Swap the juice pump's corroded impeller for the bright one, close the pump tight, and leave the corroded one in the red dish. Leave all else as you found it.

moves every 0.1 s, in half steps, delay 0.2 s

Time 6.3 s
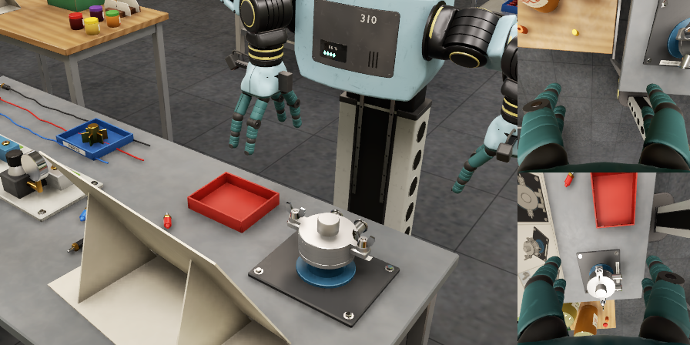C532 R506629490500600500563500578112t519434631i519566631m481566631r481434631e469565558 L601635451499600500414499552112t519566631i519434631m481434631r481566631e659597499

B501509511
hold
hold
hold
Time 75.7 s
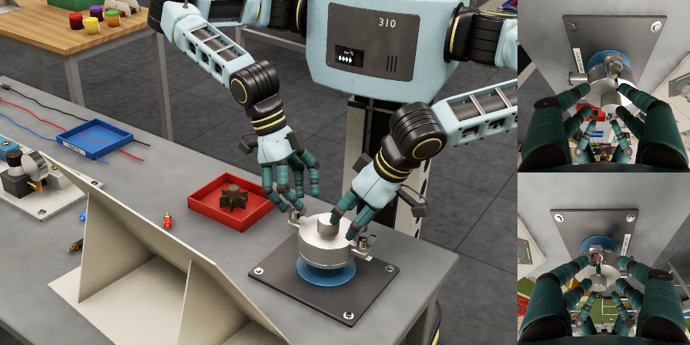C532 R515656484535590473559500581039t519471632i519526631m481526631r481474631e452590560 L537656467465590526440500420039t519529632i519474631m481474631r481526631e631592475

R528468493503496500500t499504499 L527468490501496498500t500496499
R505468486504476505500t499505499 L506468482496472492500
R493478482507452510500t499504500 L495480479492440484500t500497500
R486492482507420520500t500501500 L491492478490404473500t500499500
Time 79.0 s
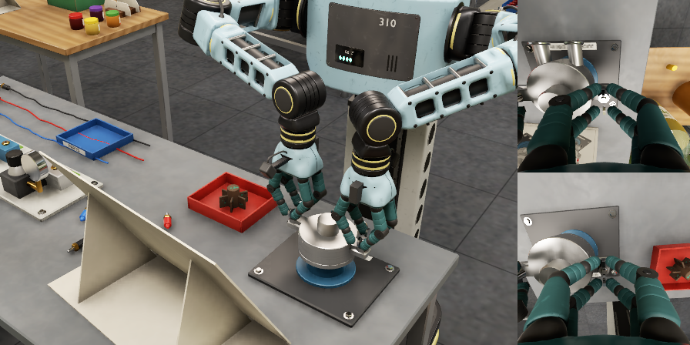C532 R513659478500600500424500565005t518489631i519510631m481510631r481491631e470591541 L541659457500600500579500438005t519511631i519490631m481487631r481513631e612581475

R500500503500514500500t500510495i500483491m500481491r500517491 L502500501500514500500t499500500i500503499m500499500r500499500
R500500503500544500500t500520487i500469478m500465478r500531479 L500500503500552500500t500490495i500521491m500515493r500482493
R500500503500582500500t500527480i500460465m500457464r500539467 L500498503500594500500t500480488i500535478m500529481r500467481
R500498503499610502500i500462467m500459466r500538468 L500498503500626500500t500473481i500542466m500537470r500461470
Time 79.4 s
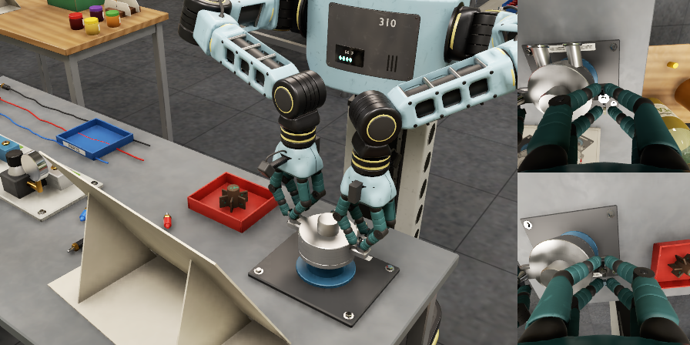C532 R513659478500600500427500569000t518491632i519507632m481510631r481493631e470591541 L541659457500600500576500435002t519507631i519489631m481491631r481514631e612581475

R500496503499624502500t501526483i500462468 L500498503499640502500m500534472r500464472e502512497
R500496503499628502500 L500496503499644502500
R500496503499628502500 L500496503499644502500r500465473
R499496504499622502500 L502496501500634500500
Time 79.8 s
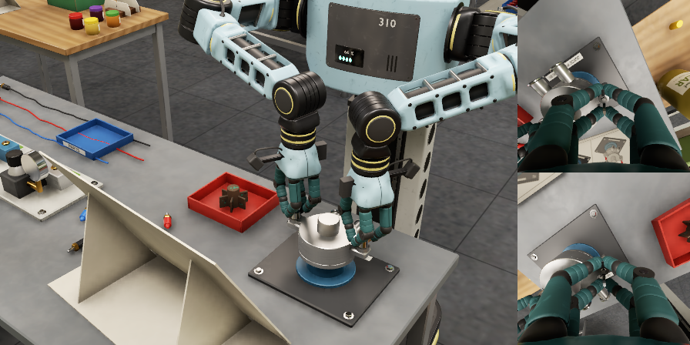C532 R513659478500600500471500596000t518492630i519505630m481507631r481494630e471590541 L541659457500600501527500404000t518506630i519492631m481495629r481508629e613583474

R499496504500614500500e508482499 L502496501500620500500
R499496504500596500500 L502496501499600502500
R499496504500578500500i500464470r500537469 L502496501497580500500
R499496504499552502500 L502496501497552500500t500476484m500533474r500464472
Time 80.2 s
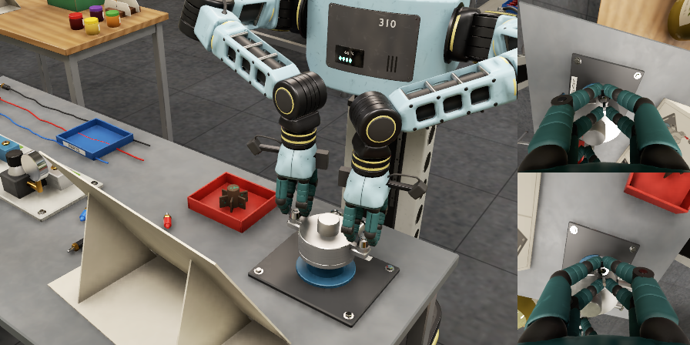C532 R513659478500600500538500593000t519491630i519504630m481508631r481495630e472588541 L541659457500600501453501411000t518505629i519492631m481495629r481508629e614585474

Rt500528482i500466471r500536470 Lt500477484i500542465m500532474r500462471
L500496500
hold
Ri500467473r500535471
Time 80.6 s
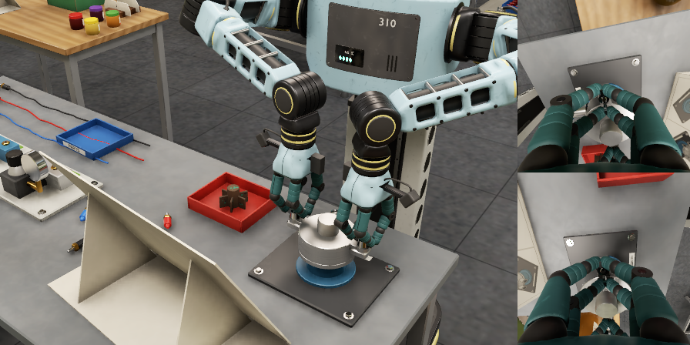C532 R513659478500600500566500575000t518489630i519503629m481509631r481496630e472586541 L541659457500600500427500432000t519504629i519491631m481497628r481510630e614586474

hold
R499496504502512501500 L500496500500514500500m500531475r500462470
R499496504502528501500 L500496500500532500500
R499496504502540501500 L500496500500546500500
R499496504500544500500 L500496500499550502500
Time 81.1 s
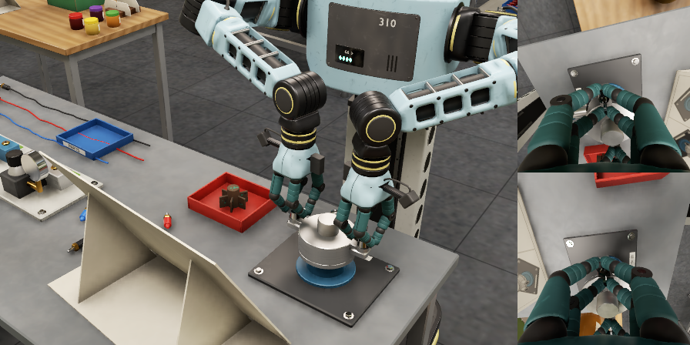C532 R513659478500600500570500571000t517489630i519502629m481509631r481496630e472586541 L541659457500600500423500436000t519504629i519491631m481497628r481510630e614587474

R499496504500536500500i500469474m500457465r500534472 L500496500499540502500
L500496500499526502500t500479485i500543463m500529476
Rt502531481i500470475m500456464r500532474
hold
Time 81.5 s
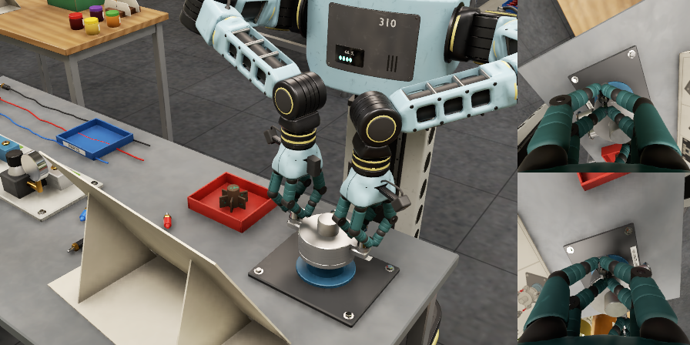C532 R513659478500600500582500557000t517488630i519501629m481511632r481498629e473586541 L541659457500600501411500454000t519503628i519490631m481498628r481511630e614587473

Lt500480487i500544463m500529477r500460469
hold
Rt501524487i500476483m500463475r500525482 Lt500485491i500537475m500523484r500468479
R498498506t500509496i500491495m500486494r500509495 L500498500t500495498i500514494m500508496r500488495
Rt500499500i500501500m500501500r500499500 L500500500t500501500i500499500m500499500r500501500
Rt500497500i500503500m500503500r500497500 Lt500503500i500497500m500497500r500503500
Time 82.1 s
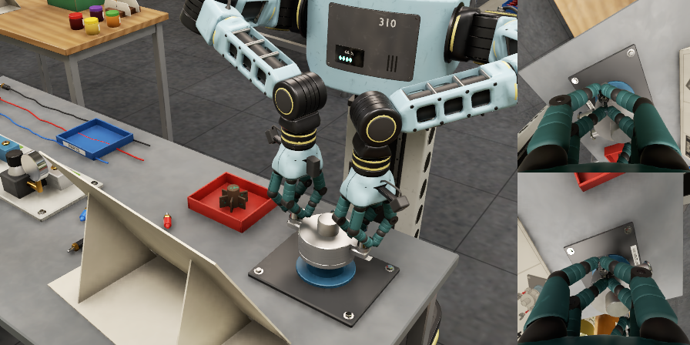C532 R513659478500600500583500556000t517488630i519501629m481511632r481498629e473586541 L541659457500600501411500455000t519503628i519489632m481497628r481512630e614587473

Rt501500500i500501500m500500499r500500499 L500500500t500500499i500501499m500500499r500499499
R499492504t501499500i500502500m500501500r500498500 L499492502t500502499i500500499m500499499r500501499
R501480506t501492500i500515501m500509499r500486501 L500480503t500510501i500493499m500489501r500508500
R499458514t501476499i500528501m500523498r500469500 L511458506t500525502i500479498m500471501r500524500
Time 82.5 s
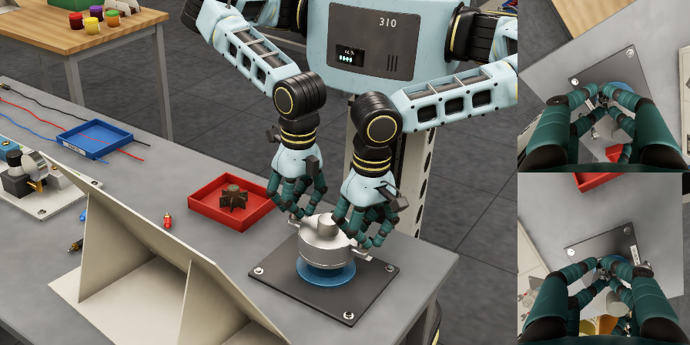C532 R513659478500600500584500555003t517484631i519504630m481515632r481495629e473586541 L541659457500600500410500457003t519505628i519486632m481495628r481514630e614587473

R497440530t501472499i500531501m500525498r500469501 L526438509t500529503i500472498m500467502r500526501e526470509
R495420556t500485499m500517499 L551420515t500523501i500481499m500476501r500517500
R493410580t500497500i500513500m500507500 L573408522t500512501i500491500m500488501r500507500
R493402597 L591402525i500499500
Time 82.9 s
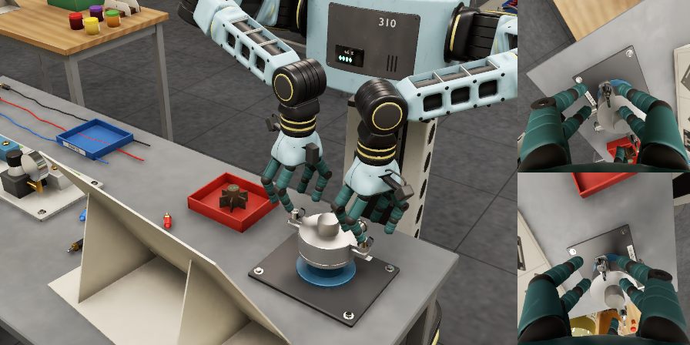C532 R513651482500600500584500555057t518459630i519532631m481537631r481466631e470581544 L544651457499600500410499457054t519533631i519463631m481466631r481537631e619584475

R493406600 L595404526
R494420585 L582422524
R494442565 L562442516
R496466539 L537466510t499501500
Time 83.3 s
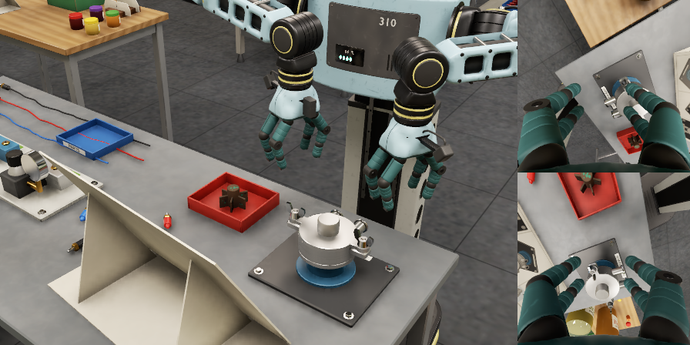C532 R512636497500600499584501555060t518462631i519537631m481538631r481462631e463572555 L559636461498600499410498457060t519537631i519461631m481462631r481538631e634580479

R497484520
hold
hold
hold
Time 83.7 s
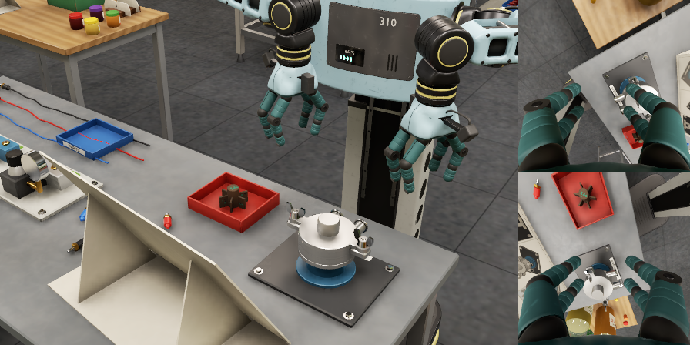C532 R512632501500600500584500555060t518462631i519537631m481538631r481462631e461570558 L563632462499600500410499457060t518538631i519462631m481462631r481538631e638580481

hold
hold
hold
hold
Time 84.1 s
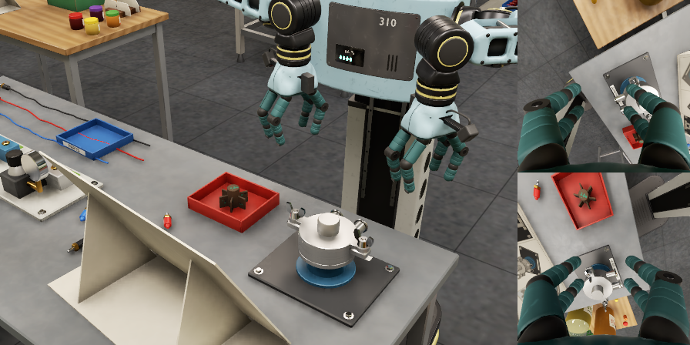C532 R512631501500600500584500555060t518462631i519537631m481538631r481462631e461570558 L564632462499600500410500457061t518538631i519462631m481462631r481538631e638580481

hold
hold
hold
hold
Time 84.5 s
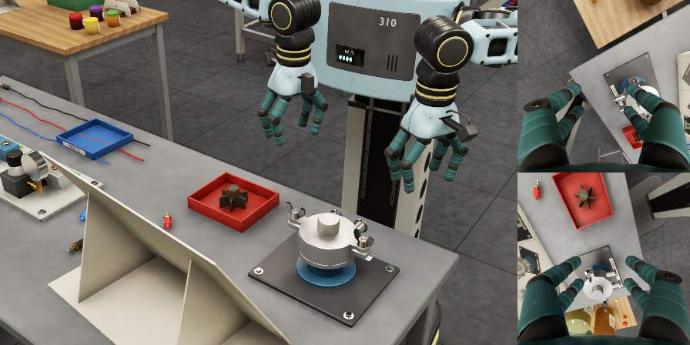C532 R512631501500600500584500555060t518462631i519537631m481538631r481462631e461570558 L564632462500600500410500457061t518538631i519462631m481462631r481538631e638580481

done
